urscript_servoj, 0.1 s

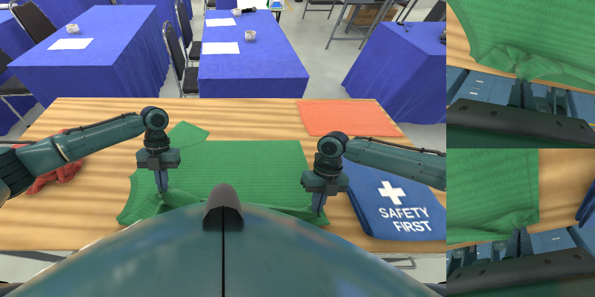R joints 53 58 -82 103 85 -91 44, 301 -286 862, -47 -1 -88, 1 -100 1, 4. L joints 57 39 -76 93 90 -103 54, 346 183 905, -54 0 -84, -1 -100 0, 4. Torso joints 484. Base. Head 0 52. Camera 105 0 1405, 62 0 -79, 0 -100 0
servoj([0.9194, 1.0100, -1.4395, 1.7951, 1.4756, -1.5876, 0.7738]) # right
rq_move(246) # right
servoj([0.9871, 0.6767, -1.3316, 1.6263, 1.5737, -1.8033, 0.9399]) # left
rq_move(247) # left
set_torso([0.484])
set_base([0.000, 0.000, 0.0000])
set_head([0.0007, 0.9070])

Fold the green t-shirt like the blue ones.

servoj([0.9142, 1.0749, -1.4290, 1.9161, 1.4264, -1.5442, 0.8303]) # right
rq_move(249) # right
servoj([0.9945, 0.7348, -1.3083, 1.7575, 1.6009, -1.8179, 1.0154]) # left
rq_move(248) # left
set_head([0.0021, 0.9069])
